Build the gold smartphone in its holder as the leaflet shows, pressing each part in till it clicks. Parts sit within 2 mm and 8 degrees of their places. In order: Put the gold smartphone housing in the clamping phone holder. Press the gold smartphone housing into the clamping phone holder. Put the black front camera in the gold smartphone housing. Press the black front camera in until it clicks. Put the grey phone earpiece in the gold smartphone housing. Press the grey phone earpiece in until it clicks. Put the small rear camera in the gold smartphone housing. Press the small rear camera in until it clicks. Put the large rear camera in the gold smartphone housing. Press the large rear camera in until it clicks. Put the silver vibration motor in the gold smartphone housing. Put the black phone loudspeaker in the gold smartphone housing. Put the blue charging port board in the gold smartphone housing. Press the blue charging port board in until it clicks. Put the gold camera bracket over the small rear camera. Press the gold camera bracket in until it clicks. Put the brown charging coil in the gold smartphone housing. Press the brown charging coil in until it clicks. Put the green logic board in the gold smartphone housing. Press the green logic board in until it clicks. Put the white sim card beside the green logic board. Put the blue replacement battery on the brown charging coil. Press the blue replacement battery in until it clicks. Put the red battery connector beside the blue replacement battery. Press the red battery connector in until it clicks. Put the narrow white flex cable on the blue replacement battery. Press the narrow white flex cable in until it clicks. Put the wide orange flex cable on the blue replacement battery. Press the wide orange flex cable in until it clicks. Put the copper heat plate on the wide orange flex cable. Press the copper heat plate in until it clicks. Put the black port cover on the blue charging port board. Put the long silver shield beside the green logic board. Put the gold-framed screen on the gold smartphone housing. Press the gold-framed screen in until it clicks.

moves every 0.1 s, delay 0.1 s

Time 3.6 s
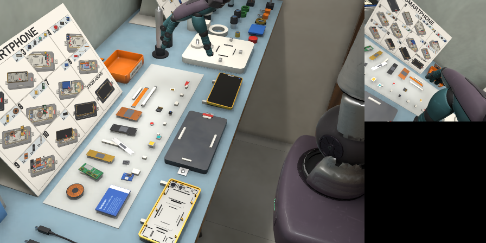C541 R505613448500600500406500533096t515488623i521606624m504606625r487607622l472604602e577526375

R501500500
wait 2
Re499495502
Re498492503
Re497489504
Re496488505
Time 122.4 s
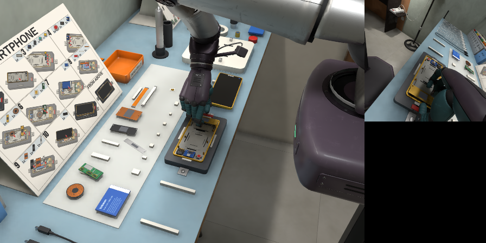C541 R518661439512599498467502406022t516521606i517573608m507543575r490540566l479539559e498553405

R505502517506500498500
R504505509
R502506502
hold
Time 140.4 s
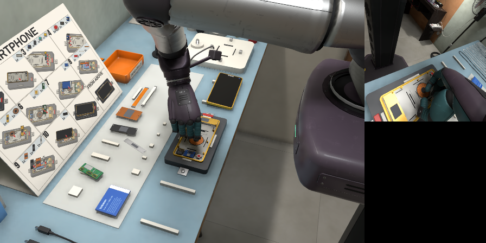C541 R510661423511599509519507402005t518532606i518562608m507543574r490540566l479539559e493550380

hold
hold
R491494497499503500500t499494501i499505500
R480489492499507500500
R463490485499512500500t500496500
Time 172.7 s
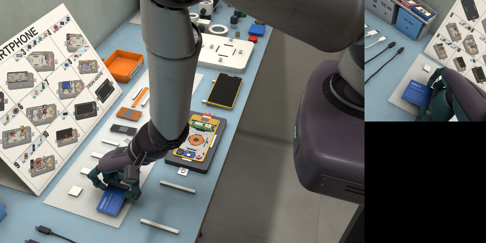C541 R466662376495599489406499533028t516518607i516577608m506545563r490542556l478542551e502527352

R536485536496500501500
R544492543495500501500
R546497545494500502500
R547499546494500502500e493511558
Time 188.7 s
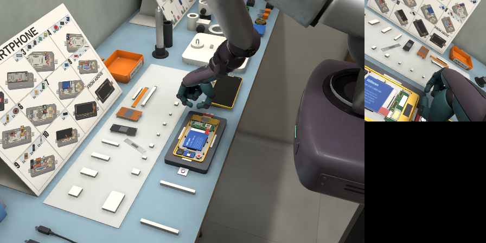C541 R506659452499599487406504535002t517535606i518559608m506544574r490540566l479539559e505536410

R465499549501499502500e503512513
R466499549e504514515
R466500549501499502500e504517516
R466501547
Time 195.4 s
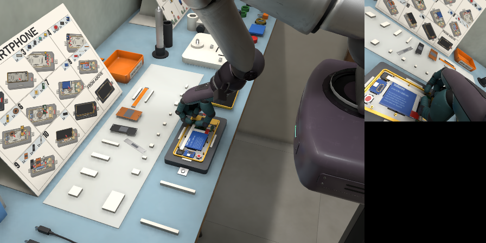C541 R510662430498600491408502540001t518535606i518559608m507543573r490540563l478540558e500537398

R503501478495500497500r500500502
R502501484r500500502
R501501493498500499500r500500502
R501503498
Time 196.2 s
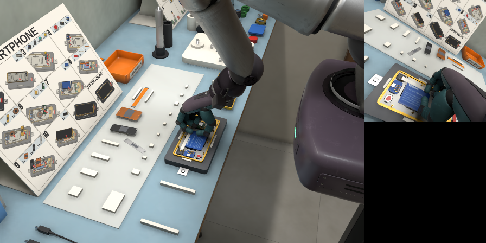C541 R510664423500599486408506539001t518535606i518558607m507543574r490540566l478539559e499538396

R502501500
R502494500
R502488500
R502488500
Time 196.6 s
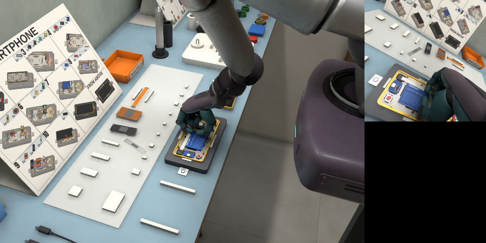C541 R511662423501599486408506539001t518535606i518559608m507543574r490540566l478539559e499536396

hold
hold
R500499500
hold
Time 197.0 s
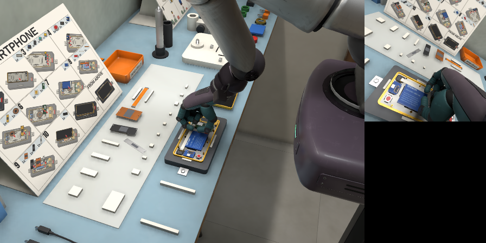C541 R511660423501599486408506539001t518535606i518559608m507543574r490540566l478539559e500534395

R500499501t500498500i500502499
R496496510
R490493521500499501500i500502500
R482494535e506495511
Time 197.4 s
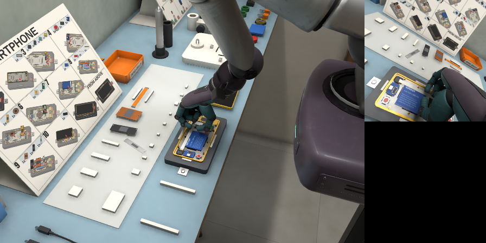C541 R509659426501599486408506539004t518533606i518561607m507543574r490540566l478539559e501532397

R476497546501498502500
R472499552
R471499554501498502500
R471499554
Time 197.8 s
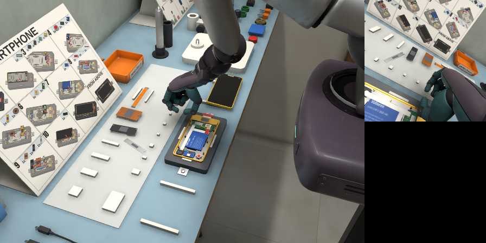C541 R497659447499599487407504537004t518533606i518561608m507543574r490540566l478539559e503533404

R471499554501498502500e505512521
R470498554e504516520
R471499554502499502500
R471500554502499502500
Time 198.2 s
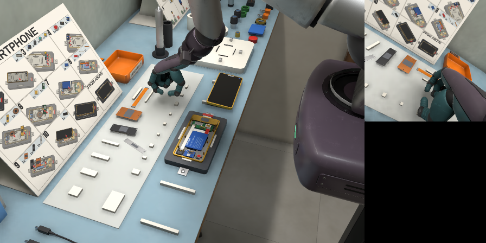C541 R486659467497599488406502535004t518533606i518561608m507543574r490540566l478539559e505538412

R473502551501498502500
R478506541501499502500
R485509529501499502500
R492507515
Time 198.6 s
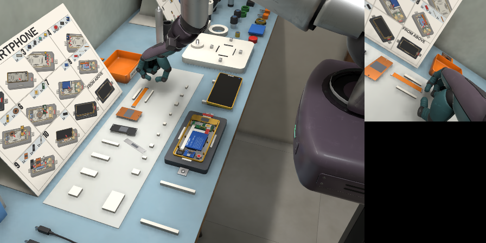C541 R479661480496599488406500533004t518533606i518561608m507543574r490540566l478539559e508546420

R497503505
R499500500
hold
hold
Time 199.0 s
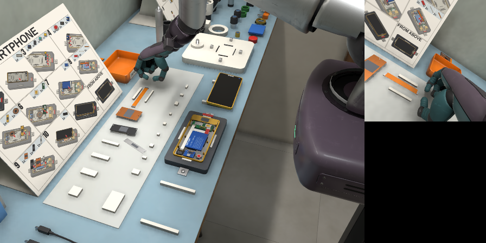C541 R478662482495599489406499533004t518533606i518561608m507543574r490540566l478539559e508548421

R494508496
R489516494
R490519494
R496515496
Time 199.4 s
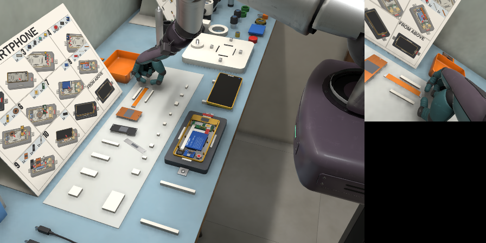C541 R475666480495599488406499533004t518533606i518561608m507543574r490540566l478539559e507551421

R500508498
R501503499
hold
hold
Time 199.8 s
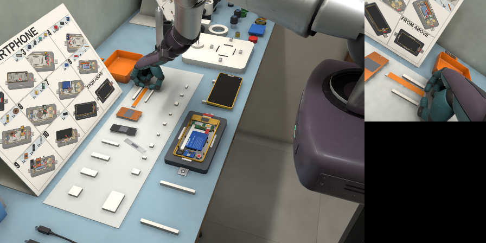C541 R474669480495599489406499533004t518533606i518561608m507543574r490540566l478539559e507553421

hold
Rt500505500i500495500
hold
Ri501495500
Rt500498499i500499499
Rt501501498i501497498m500500499r500500499
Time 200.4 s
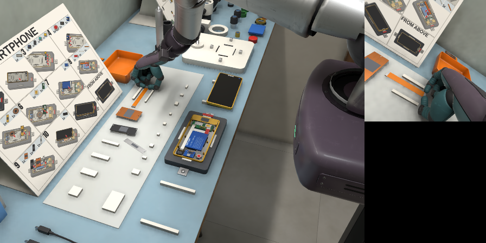C541 R474669480495599489406499533000t518535607i518558609m507543574r490540566l478539559e507553421

Rt501504497i501495497m500500497r500500497l501500497
R501498500
R501496500t500506498i501495498m500500497r500500497
R501493500m500500497r500500497l501500498
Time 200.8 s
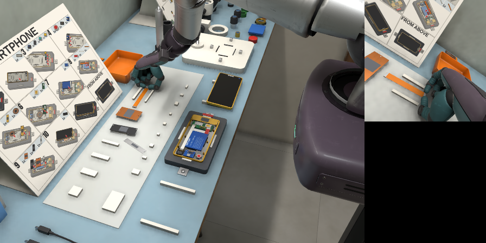C541 R474668480495599489406499533000t518535606i519557608m507543571r490540563l479539556e507553421

R500489499m500500497l500500498
R500489499i501494497m500500497r500500497l500500498
Rm500500497l500500498
Ri500494497m500500497r500501497l500501498
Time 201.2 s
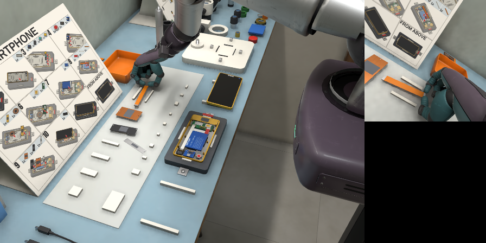C541 R474665480495599489406499533000t518535607i519557608m507543567r490540560l479540554e507550420

hold
Rm500501497r500501498l500501498
hold
R503493497
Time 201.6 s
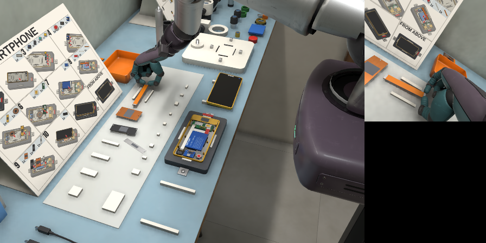C541 R474665480495599489406499533001t517535607i518557608m507544564r490541557l478541552e507550420

R507483492t501506497m500501499r500501499l500501499
R515474482
R525472471e497466481
R533477460499501500500r499501499e498466479
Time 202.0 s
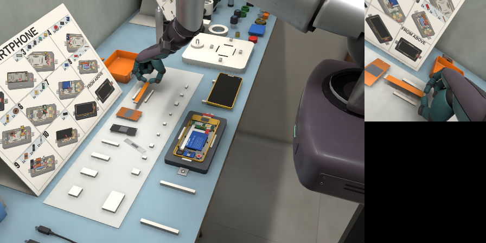C541 R478659476495599489406499533001t518535607i518557608m507545563r490542556l478542551e507541416

R538487454e498472480
R541495451499501500500e499479484
R542499451499501500500e499485487
R542500450499501500500e499489488
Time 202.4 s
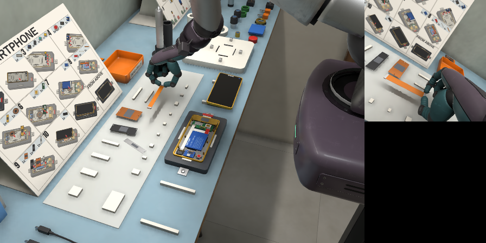C541 R491654460495599489406499535001t518535607i518557608m507545563r490543556l478542550e506533410

R542500450499501500500e499492490
R541503450499501500500e498498493
R540507452499501500500e496505497
R535512458498501500500e494514501
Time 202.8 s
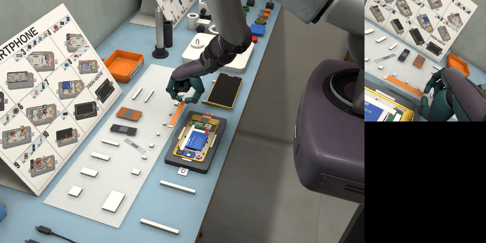C541 R508655440494599488407499536001t518535607i518557608m507545563r490543556l478542550e505531407

R527515468t501505497i501495497r500501500
R517517481t501503498i501497498m500500501r500500501l501500501
R509518491m500499503r500500502l501499502
R504515497r500499503l501499503
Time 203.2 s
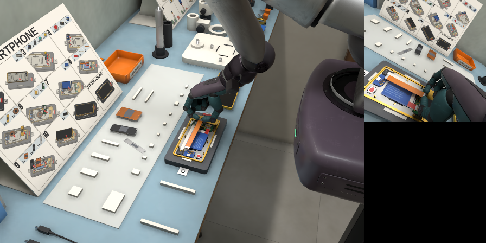C541 R515661431494599487407499537001t518535606i519557608m507545563r490543556l478542551e503538408

Rt500503499m500499503
Rr500499502
hold
Rt500503498
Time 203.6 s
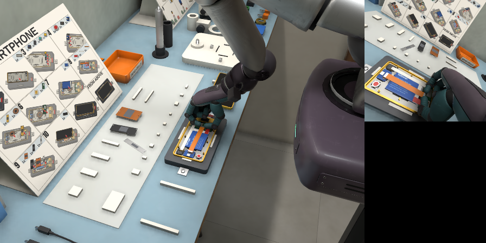C541 R516664431494599487407499537001t518535607i519557608m507544567r490542559l479541554e503540409

hold
hold
R500500500501499500500r500500499
Rt500504498
